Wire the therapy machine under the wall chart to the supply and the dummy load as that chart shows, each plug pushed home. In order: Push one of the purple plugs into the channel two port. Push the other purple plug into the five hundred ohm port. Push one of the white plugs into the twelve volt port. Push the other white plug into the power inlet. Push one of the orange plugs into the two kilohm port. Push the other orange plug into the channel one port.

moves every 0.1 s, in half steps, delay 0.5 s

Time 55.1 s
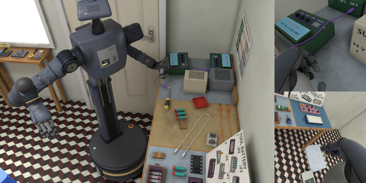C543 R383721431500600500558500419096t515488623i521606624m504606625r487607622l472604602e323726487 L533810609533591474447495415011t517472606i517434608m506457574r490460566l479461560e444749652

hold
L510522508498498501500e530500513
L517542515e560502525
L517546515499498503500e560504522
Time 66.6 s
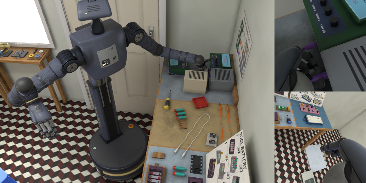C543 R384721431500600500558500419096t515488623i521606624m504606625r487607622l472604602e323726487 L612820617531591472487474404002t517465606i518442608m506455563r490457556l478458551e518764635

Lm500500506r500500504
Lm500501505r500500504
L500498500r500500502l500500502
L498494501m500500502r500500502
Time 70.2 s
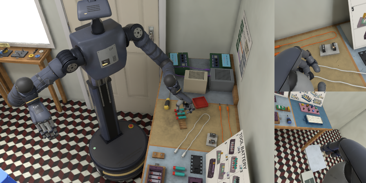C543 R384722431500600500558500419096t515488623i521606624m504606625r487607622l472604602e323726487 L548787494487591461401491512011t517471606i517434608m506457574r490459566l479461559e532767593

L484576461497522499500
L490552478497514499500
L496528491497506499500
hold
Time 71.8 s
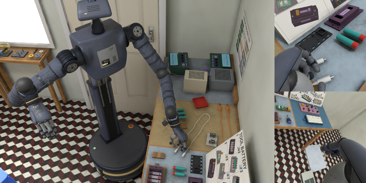C543 R384721431500600500558500419096t515488623i521606624m504606625r487607622l472604602e323726487 L535823460471591470420495560011t517471606i517434608m506457574r490459566l479461559e524768571

L499508503500500500500
Li500499501
hold
Lt500496500i500503501
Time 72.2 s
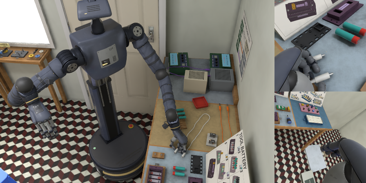C543 R383721431500600500558500419096t515488623i521606624m504606625r487607622l472604602e323726487 L535828460471591470421494560011t517471606i517434608m506457574r490459566l479461559e523768569

Lt500495500i500504501
hold
Li500504501
Lt500498500i500504501
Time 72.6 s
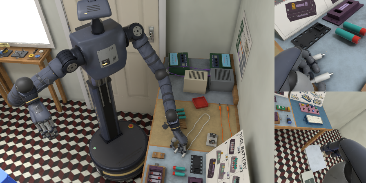C543 R383721431500600500558500419096t515488623i521606624m504606625r487607622l472604602e323726487 L535829460471591469421495561010t517471606i518435607m506457574r490459566l479461559e522768569

Li500504501
Lt500498500i500504500
Lt500501499i500501499
Lt501497498i501503498m500500498r500500498l500500499
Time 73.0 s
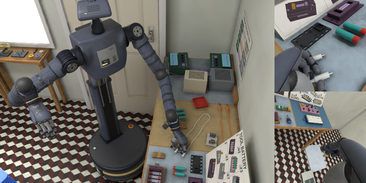C543 R383721431500600500558500419096t515488623i521606624m504606625r487607622l472604602e323726487 L535829460471591469421496561004t517467606i518439607m506457574r490459566l479461559e522768569

Lt501494497i501505498m500500497r500500497l500500497
L499504503i501505498m500500497r500500497
L499490503t501493497i501506498m500500497r500500497l501500497
L501476502m500500497r500500497
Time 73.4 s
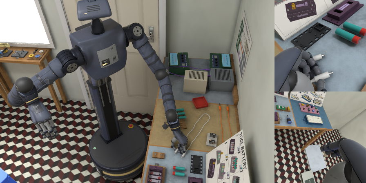C543 R383721431500600500558500419096t515488623i521606624m504606625r487607622l472604602e323726487 L535829460471591469421495561001t517466607i518442607m506457574r490459566l479461559e522768569

L502464499t500496498i500504499m500500497r500500497l501499498
L500464500t501498500i500502500m500500497r500500497l500500498
L500476500m500500497l500499498
Lr500499498
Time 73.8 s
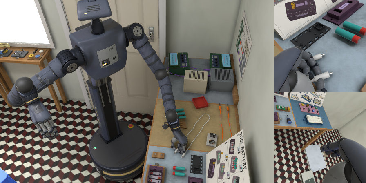C543 R383721431500600500558500419096t515488623i521606624m504606625r487607622l472604602e323726487 L535829460471591469421495561000t517465605i519443606m506456571r490459563l479461556e522768569

Lt500496498i500504498m500499498l500499499
hold
L499498503i501505498
L505484516500492500500t501493497i502507496r499499499
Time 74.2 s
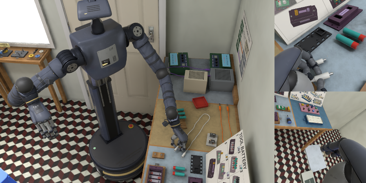C543 R384721431500600500558500419096t515488623i521606624m504606625r487607622l472604602e323726487 L535822460471591469420495560001t518465606i519443608m506456567r490459559l479460554e524768570

L512466533501480502500m500500499e508504531
L521442553502466503500l500499499e511506546
L529424572501456504500t501492496i501507496m500500499r500499499e509510554
L532418584501450504500t501490495i501509495e506510553
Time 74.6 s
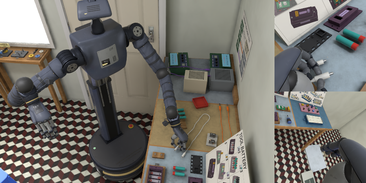C543 R384721431500600500558500419096t515488623i521606624m504606625r487607622l472604602e323726487 L535822460471591469421495560001t517465606i518443608m506455565r490459558l479459552e524768570

L532422592503446505500t501489494i501510494e503506548
L530430600503446505500t502488494i501512493e502504547
L532438606502446506500t502486493i501513492r500500499
L532452613500448507500t502485492i502514491m500500499
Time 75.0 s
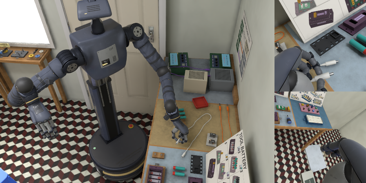C543 R384722431500600500558500419096t515488623i521606624m504606625r487607622l472604602e323726487 L538812469476590465411493544000t518465606i520443608m506455564r490458557l478458552e526769577

L528464618500448507500
L526476622501450504500
L524486623501450504500e487500571
L518496625501450504500e483500576
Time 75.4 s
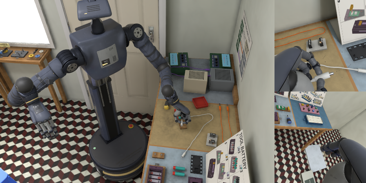C543 R383721431500600500558500419096t515488623i521606624m504606625r487607622l472604602e323726487 L546795489488590458401489506000t518464606i519444608m506455563r490457556l478458551e527770588

L512504627499450506500e471502576
L503510628499450506500e459502580
L496516628498452504500e447498583
L487526626498452504500e436496585
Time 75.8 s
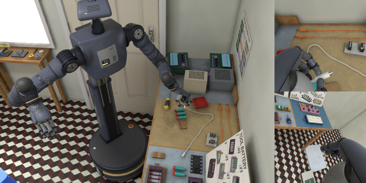C543 R384721431500600500558500419096t515488623i521606624m504606625r487607622l472604602e323726487 L552788515501589455406485468000t518464606i518443608m506455563r490457556l478458551e524772602

L479534621498452504500e426492580
L478542615497450502500e415492568
L478550608497448502500e410492559
L482560603498456504500e412484556
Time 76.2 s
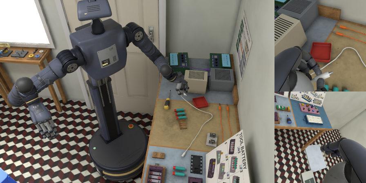C543 R384721431500600500558500419096t515488623i521606624m504606625r487607622l472604602e323726487 L554789543514589456425481437000t518464606i518443608m506455563r490457556l478458551e518772619

L487568597499468503500t502487493i503513492e419474556
L492576589500478500500t501492496i502509495m500499500l500500499e430468551
L495576580500484500500t501491496i502510494e444470539
L498562559500490500500t501489495i502511493e463480524
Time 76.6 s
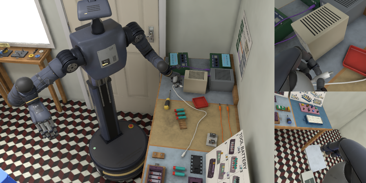C543 R384721431500600500558500419096t515488623i521606624m504606625r487607622l472604602e323726487 L551797569528588460453477415000t518464606i518443608m506455563r490457556l478458551e502770637

L500542536500494500500t502488494i503513492e479492512
L501522516500496500500t502486493i503514491e491498504
Lt501490495i502510493
Lt501494498i502507496
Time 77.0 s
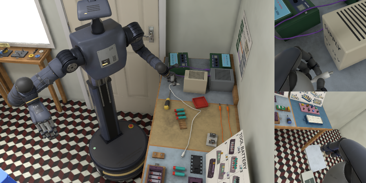C543 R383721431500600500558500419096t515488623i521606624m504606625r487607622l472604602e323726487 L548812590535588466473475407000t518464606i519443608m506455562r490457556l478458551e485765649

hold
L502500499501500502500t501494497
L517500496503502508500
L531498492504502514500
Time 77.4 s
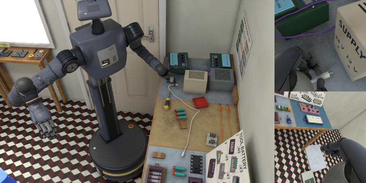C543 R384721431500600500558500419096t515488623i521606624m504606625r487607622l472604602e323726487 L549820597536587468477475406000t518464606i519444608m506455562r490457556l478458550e479762652

L533500492503502512500
L529500493501502509500
L521498496
L517498496
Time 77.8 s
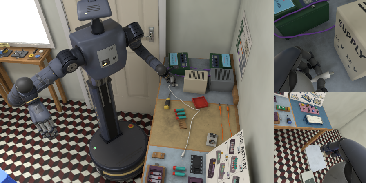C543 R383721431500600500558500419096t515488623i521606624m504606625r487607622l472604602e323726487 L549820596535588468478475406000t518464606i520443608m506454562r490457556l478458550e479762652

L515500497
L514500496
Li500508495l500500501
Lt501492496i501510494
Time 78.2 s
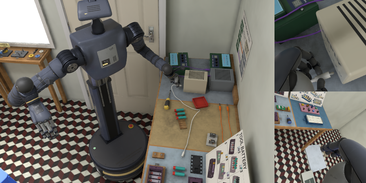C543 R384721431500600500558500419096t515488623i521606624m504606625r487607622l472604602e323726487 L555820595527591469478474406000t518464606i520443608m506454562r490457556l478458550e487765649

Lt502490495i502511493
Lt502489495i502512492
Lt502487494i500515490
Lt503481489i499520484
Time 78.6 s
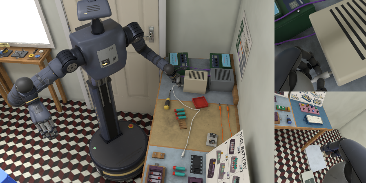C543 R383721431500600500558500419096t515488623i521606624m504606625r487607622l472604602e323726487 L558820594527591469479475406000t518464606i520443608m506454562r490457556l478458550e489766648

Lt505479486i502523481l501500500
L504498495t506478486e508496502
L507498496
L512498497
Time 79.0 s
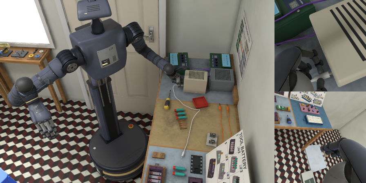C543 R383721431500600500558500419096t515488623i521606624m504606625r487607622l472604602e323726487 L558820595527591469479475406000t517464606i523443609m506454562r490457556l478458551e489766648

L516498495
L519498492
L522498493
L522496493
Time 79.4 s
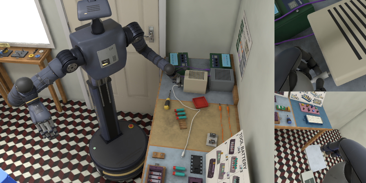C543 R383721431500600500558500419096t515488623i521606624m504606625r487607622l472604602e323726487 L558820594527591469479475406000t516463606i518443608m506454562r490457556l478458551e490766648

hold
hold
hold
L503498498
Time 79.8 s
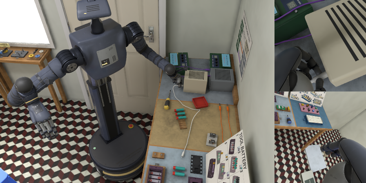C543 R383721431500600500558500419096t515488623i521606624m504606625r487607622l472604602e323726487 L559820594527591469479475406000t516463606i518443608m506454562r490457556l478458551e492766647

L496498501
L494500502
hold
Lt505480488i505521483
Lt505479488i505522483
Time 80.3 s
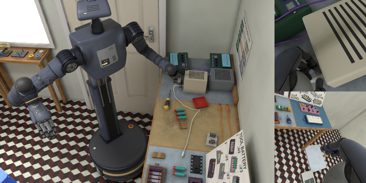C543 R383721431500600500558500419096t515488623i521606624m504606625r487607622l472604602e323726487 L560820594527591469479475406000t515463605i518443608m506454562r490457556l478458551e492766646

L500500500t505478486i506523481
hold
hold
hold
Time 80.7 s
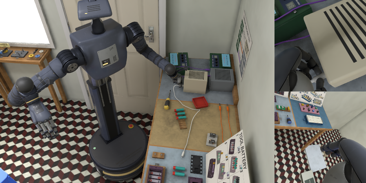C543 R384721431500600500558500419096t515488623i521606624m504606625r487607622l472604602e323726487 L560820594527591469478474406000t517463606i518443608m506454562r490457556l478458551e491766647

Lt505481489i505520485
L498498501t502492496i502509495
L496498501t500501500i500499500
Lt500502500i500498500
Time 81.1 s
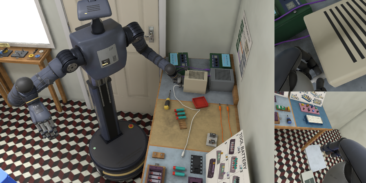C543 R384721431500600500558500419096t515488623i521606624m504606625r487607622l472604602e323726487 L560820594527591469478474406000t517463606i518444608m506454562r490457556l478458551e491766647

Lt500503501i499497500
Lt500504500i499497499
Lt500508501i499492499m500501504r500501504l501502502
Lt500505501i499494500m500501506l500501503
Lt500502500m500500506r500502507l500502506
Lm500500506l500501504
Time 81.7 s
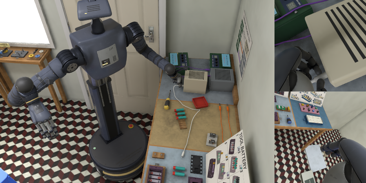C543 R384721431500600500558500419096t515488623i521606624m504606625r487607622l472604602e323726487 L559820594527591469478474406002t517465606i518441609m506454562r490457556l478458551e491766647

Lm500501505r500500503
L500498500i500501500m500501504r500500502l500500502
L500496500r500500502
L492482503
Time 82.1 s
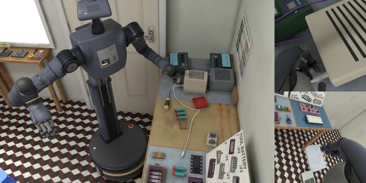C543 R384721431500600500558500419096t515488623i521606624m504606625r487607622l472604602e323726487 L559820594527591469478475406012t517472607i517434608m506456567r490458559l478459554e491766647

L481464503r500500501l501500501
L472456487500506500500
L471458464502516499500e509496503
L472470432503526498500e530504487
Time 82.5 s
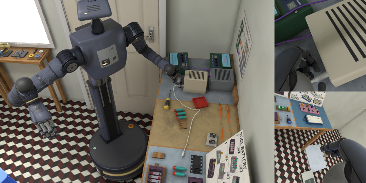C543 R384721431500600500558500419096t515488623i521606624m504606625r487607622l472604602e323726487 L559820594527591469478474406011t517471607i517434608m506456573r490459564l478460558e491766647

L475484401502536496500e544518469
L480490386502536496500e550530448
L482492385503534498500e547534433
L484494388502538496500e546526436
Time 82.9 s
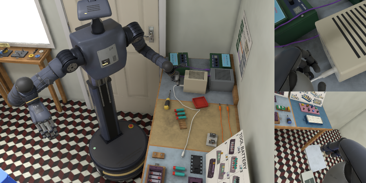C543 R383721431500600500558500419096t515488623i521606624m504606625r487607622l472604602e323726487 L555812592526591468475475407011t517471607i517435608m506456574r490459566l479460559e489765649

L486498392501544494500e543516445
L491498391498548494500e542512444
L493498387499548496500e540512438
L492500383499546496500e536514431
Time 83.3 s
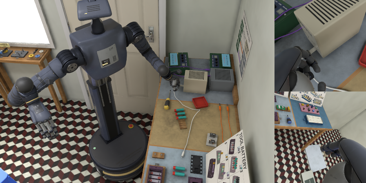C543 R384721431500600500558500419096t515488623i521606624m504606625r487607622l472604602e323726487 L549808570521591465452478415011t517471607i517435608m506456574r490459566l479460559e498768642

L491500381499544496500e531510427
L492500383498544494500e531506427
L492502383498546494500e529502428
L493504385499548496500e528498429
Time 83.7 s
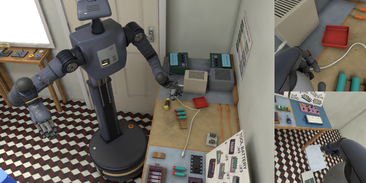C543 R383721431500600500558500419096t515488623i521606624m504606625r487607622l472604602e323726487 L546808546512591460426482436011t517471607i517435608m506456574r490459566l479460559e508773628

L494506386499548496500e527494432
L492510386497544495500e520494429
L492514383497540495500e513492425
L492516383496538498500e508488421
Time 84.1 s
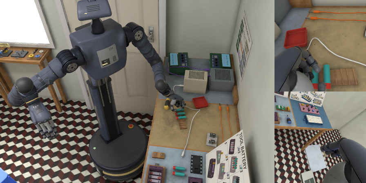C543 R384722431500600500558500419096t515488623i521606624m504606625r487607622l472604602e323726487 L544808519502591459408486464011t517471607i517435608m506456574r490459566l479460559e515775612

L492520383496538498500e506484419
L494522389495538496500
L495520398495536496500
L495516420496530498500
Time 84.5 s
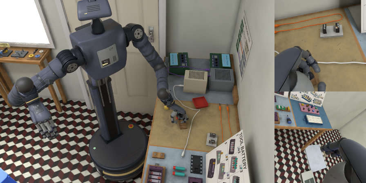C543 R384721431500600500558500419096t515488623i521606624m504606625r487607622l472604602e323726487 L542810494492591460401490498011t517471607i517435608m506456574r490459566l479460559e521774596

L497512445497520499500
L497508471497510499500
L499502491
L498500501498500501500
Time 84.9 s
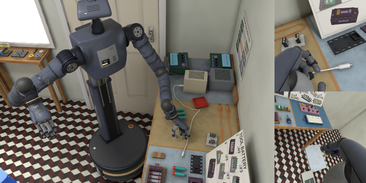C543 R384722431500600500558500419096t515488623i521606624m504606625r487607622l472604602e323726487 L541814469483591462404493527011t517471607i517435608m506456574r490459566l479460559e523771578

hold
hold
hold
hold
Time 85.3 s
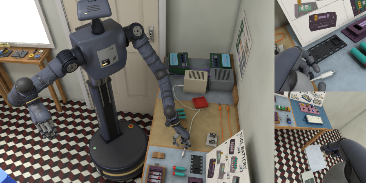C543 R384722431500600500558500419096t515488623i521606624m504606625r487607622l472604602e323726487 L540816458480591464408495539011t517471607i517435608m506456574r490459566l479460559e522767567

L499500498
hold
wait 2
L507514493500502500500
L513528484
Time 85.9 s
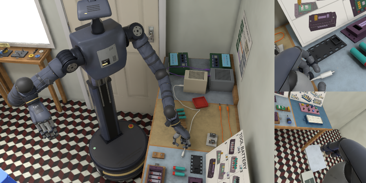C543 R384721431500600500558500419096t515488623i521606624m504606625r487607622l472604602e323726487 L540816459479591463408495539011t517471607i517435608m506456574r490459566l479460559e522768567

L516534480500502500500
L516536480500502500500
L510532486
L506524494
L502522499
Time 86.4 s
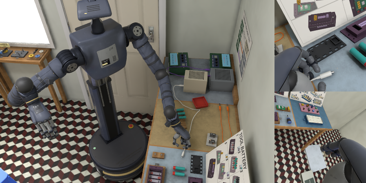C543 R383721431500600500558500419096t515488623i521606624m504606625r487607622l472604602e323726487 L540817458479591463408495540011t517471607i517435608m506456574r490459566l479460559e522767566

L501520502
L501512502
hold
L498504501i500499500
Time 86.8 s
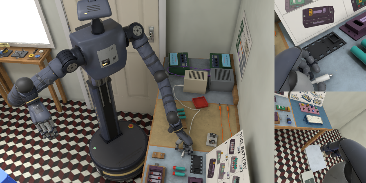C543 R384722431500600500558500419096t515488623i521606624m504606625r487607622l472604602e323726487 L543825454478591464409494541011t517471607i517435608m506456574r490459566l479460559e520766561

hold
Lt500496500i500504500
L498506501t500495500
Li500504501
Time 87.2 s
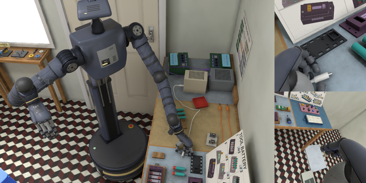C543 R383721431500600500558500419096t515488623i521606624m504606625r487607622l472604602e323726487 L544828453479590463409495541010t517471607i518435608m506456574r490459566l479460559e519766559

L498506501i500504501
L498504501t500499500i500504501
L498492501t501498500i501505501
L498478501t500497500i500502500
L500466500t500500498i500501498e518494510
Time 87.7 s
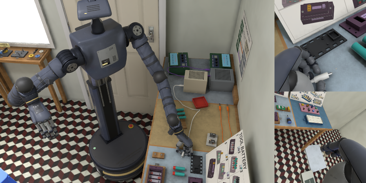C543 R383721431500600500558500419096t515488623i521606624m504606625r487607622l472604602e323726487 L544829453479590463409495541005t517467607i518438607m506456574r490459566l479460559e519766559

L501464502t501497497i501504497m500500498r500500498l500500499
L501476502t501494496i501507496m500500497r500500497l500500497
Lm500500497r500500497
Lt500493497i501507497m500500497r500500497l501499498
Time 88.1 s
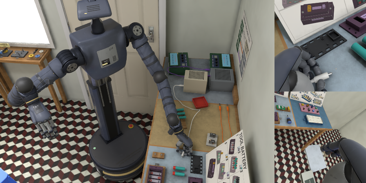C543 R384722431500600500558500419096t515488623i521606624m504606625r487607622l472604602e323726487 L544827453479591463409495541001t517466607i518442609m506456574r490459566l479460559e519766559

Lm500500497r500500497l501499498
Lm500500497l501499498
Lt501493497m500500497r500500497l500500498
L504492509500498500500t501489495i502511494m500500497l500500498
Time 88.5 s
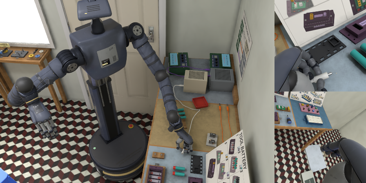C543 R384721431500600500558500419096t515488623i521606624m504606625r487607622l472604602e323726487 L543821454479591463409495541000t518465605i519443607m507456571r490459563l479460557e522765561

L508478523499492503500t502486493i503514492m500500497r500499497l500500498
L515460545501482504500t502485492i503514491m500500497l500499498
L522442567501472504500i503515491m500499498
L528430582502466506500t502485492r499499499
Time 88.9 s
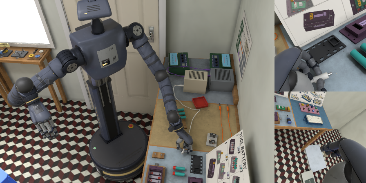C543 R384721431500600500558500419096t515488623i521606624m504606625r487607622l472604602e323726487 L543822454479591463409495541000t517465606i519444608m507456568r490459560l479459554e522765561

L529424591502464506500m500499499
L527426595502464506500
L526432601503462508500e518500560
L523442607501460509500e515500562
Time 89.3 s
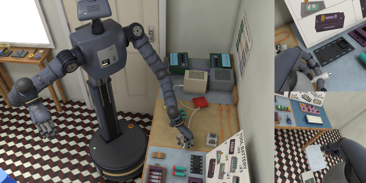C543 R384722431500600500558500419096t515488623i521606624m504606625r487607622l472604602e323726487 L546815461480590461405493531000t517464606i519444608m507456564r490459557l479459552e524766566

L517454613499460510500e505504569
L510466620497458514500e496506574
L505476624495458515500
L501488624495460515500
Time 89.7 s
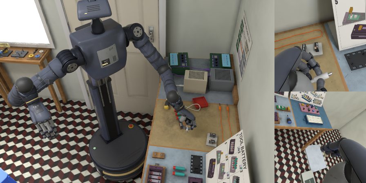C543 R384721431500600500558500419096t515488623i521606624m504606625r487607622l472604602e323726487 L552799481488590457401488504000t517464606i519444608m507455563r490458556l478458551e527769581

L496498625497462514500
L494506626497460514500
L492512625494460513500e456496596
L489518625497458509500e449492596
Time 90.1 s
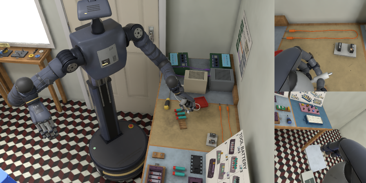C543 R384721431500600500558500419096t515488623i521606624m504606625r487607622l472604602e323726487 L556789506494588453406480474000t517464606i519444608m507455563r490458556l478458551e528769596

L486522624501456504500e439492586
L482526622506454501500e431492577
L479532617508452497500e423490568
L479534617509452496500e420486560
